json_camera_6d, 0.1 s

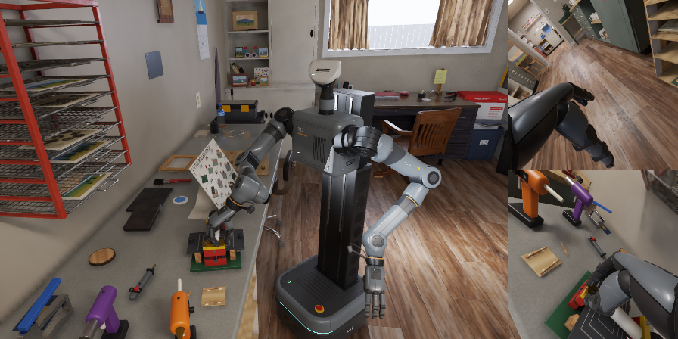R -120 260 1152, 4 92 40, -96 14 -22, 16, tips 17 29 123, 25 60 124, 6 64 125, -13 42 57. L 421 486 1168, 4 91 41, 18 -41 89, 96, tips 17 13 122, 29 -106 123, 6 -107 125, -18 -107 121. Base. Camera 1568, -4 -91 -41
{"right": {"position": [-0.120, 0.260, 1.152], "rotation": [0.260, 0.374, -0.890, -0.965, 0.139, -0.224], "gripper": 0.016, "thumb": [0.017, 0.029, 0.123], "index": [0.025, 0.060, 0.124], "middle": [0.006, 0.064, 0.125], "ring": [-0.013, 0.042, 0.057]}, "left": {"position": [0.421, 0.486, 1.168], "rotation": [-0.983, -0.042, 0.179, 0.180, -0.412, 0.893], "gripper": 0.096, "thumb": [0.017, 0.013, 0.122], "index": [0.029, -0.106, 0.123], "middle": [0.006, -0.107, 0.125], "ring": [-0.018, -0.107, 0.121]}, "base": [0.000, 0.000, 0.000]}

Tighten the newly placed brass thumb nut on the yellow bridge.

{"right": {"position": [-0.120, 0.259, 1.153], "rotation": [-0.047, 0.406, -0.913, -0.998, 0.011, 0.056], "gripper": 0.001, "thumb": [0.020, 0.059, 0.111], "index": [0.024, 0.045, 0.119], "middle": [0.006, 0.047, 0.117], "ring": [-0.013, 0.041, 0.058]}, "left": {"position": [0.421, 0.485, 1.169], "rotation": [-0.983, -0.042, 0.178, 0.180, -0.411, 0.894], "gripper": 0.096, "thumb": [0.017, 0.013, 0.122], "index": [0.029, -0.106, 0.123], "middle": [0.006, -0.107, 0.125], "ring": [-0.018, -0.107, 0.121]}, "base": [0.000, 0.000, 0.000]}
